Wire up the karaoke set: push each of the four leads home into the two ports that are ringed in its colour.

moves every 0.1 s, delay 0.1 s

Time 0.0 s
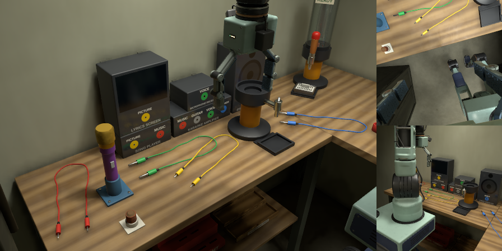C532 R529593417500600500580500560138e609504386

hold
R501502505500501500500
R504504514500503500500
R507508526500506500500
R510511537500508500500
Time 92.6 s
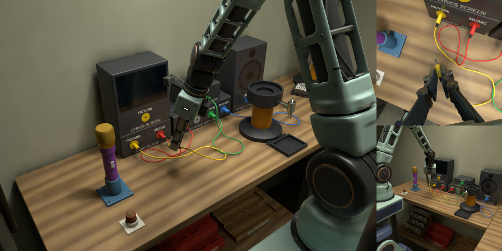C532 R485643449472595512540501592010e536514387

R479488521501527501500e472506487
R479489522500526501500
R479490521500524500500
R483494519501516500500
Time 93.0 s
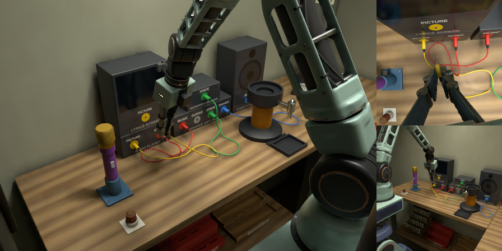C532 R477638457477595521569501572010e526517383

R488498515501507500500
R494500509
R498500503
hold
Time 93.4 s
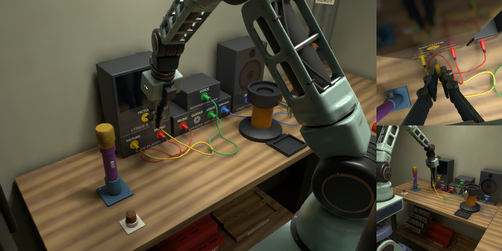C532 R471637464481595524579500561010e519521383

hold
R496501506
R492501512
R492501511
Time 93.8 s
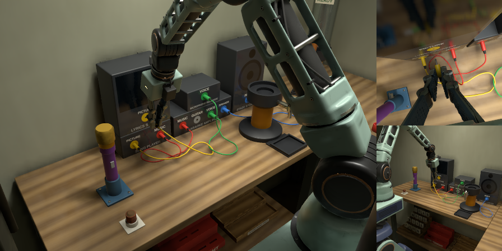C532 R470637466481595525579500561010e518522385

R494500507
R496499506501501501500
R497499505
R497499505
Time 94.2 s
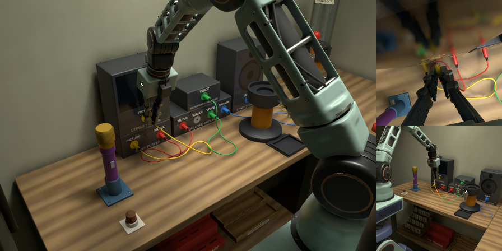C532 R468637469481595525580500560010e517524386

R496500505
R496500505
hold
hold
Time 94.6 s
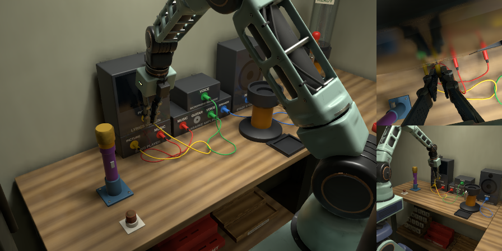C532 R467637470481595525580500560010e516525387

R496499505501500501500
R494499509502500501500
R492499511
R490498513503500502500
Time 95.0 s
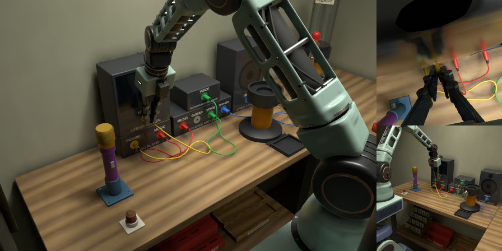C532 R466637471481595525580500560010e515526388

R491498512
R490498513
R491498513504500503500
hold
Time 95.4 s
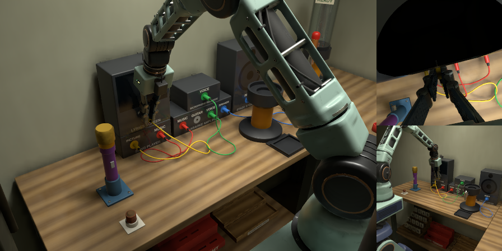C532 R465637473481595524580500560011e515527389

hold
R497498504502500501500
R500499500500500500500
R501500499
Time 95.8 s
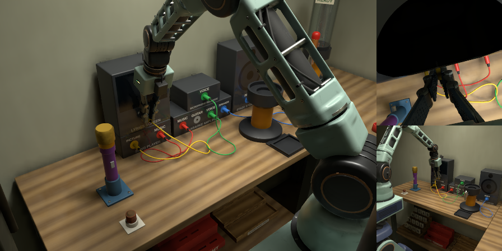C532 R465637473481595525580500560010e515526389

R501500499
hold
hold
R501500499500500499515
hold
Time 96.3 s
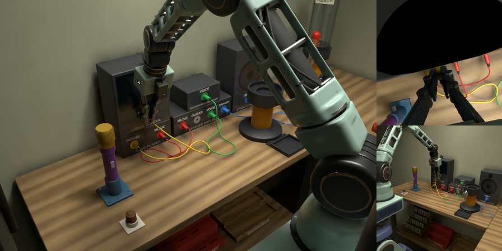C532 R465637473481595525580500560011e515526389

hold
hold
hold
hold
R502491497
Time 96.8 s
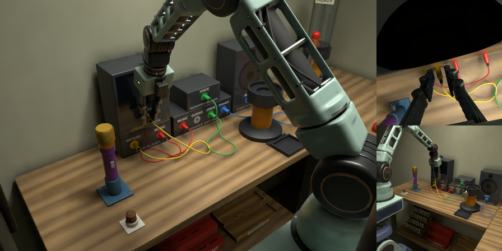C532 R465637472481595525580500560026e515526388

R504481494
R509470488
R513465483
R519466475
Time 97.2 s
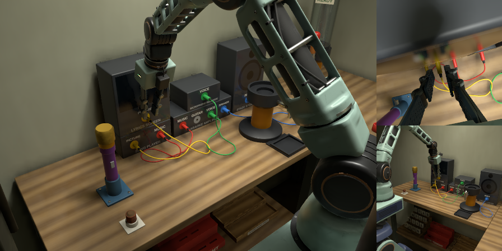C532 R468627469481595525580500560026e521519382

R523470469499500500500
R524473467
R523475470
R518481477
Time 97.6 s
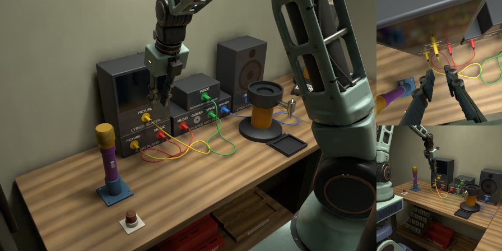C532 R478614455481595525580500561026e536509369

R512488485
R505495492
hold
hold
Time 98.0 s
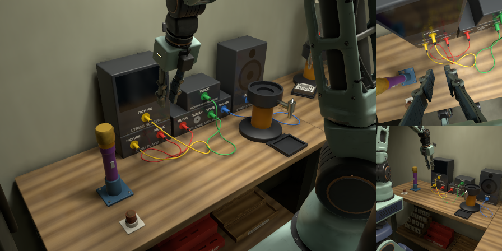C532 R483609450481595525580500561026e541507366

R500500500
hold
R500500500
hold
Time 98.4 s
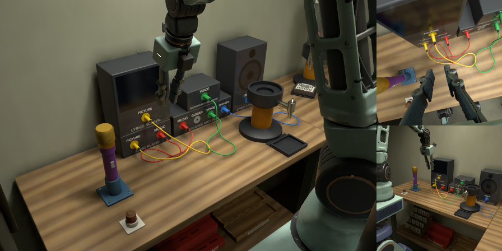C532 R483609450481595524580500561026e541507366

hold
hold
hold
hold
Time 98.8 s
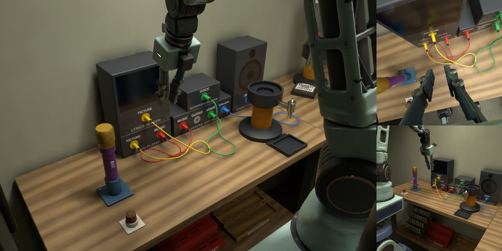C532 R483610450481595524580500561026e541507366

hold
hold
hold
hold
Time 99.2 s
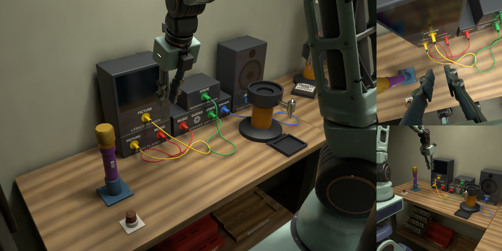C532 R483610450481595524580500561026e541507366

done
